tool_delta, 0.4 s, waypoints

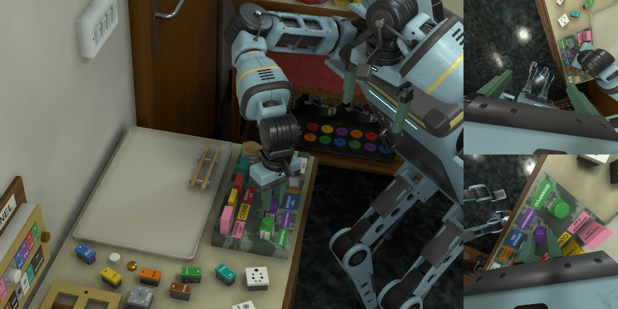R 127 1171 1220, -1 100 0, -82 0 -57, 23. L 291 821 1111, -1 100 0, -68 -1 73, 110. Base. Camera 1255, 2 64 76, 100 -3 0

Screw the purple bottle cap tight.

R500500502500500500512 L500500500
